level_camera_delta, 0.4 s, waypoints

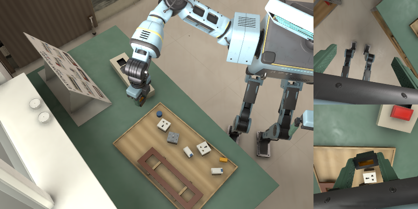R -116 1069 687, -1 100 0, 52 1 85, 44. L 487 944 441, 0 100 0, -97 0 23, 110. Base. Camera 1204, -4 85 52, 100 4 0

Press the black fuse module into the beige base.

R484518629501549500490 L500500500 B500500500
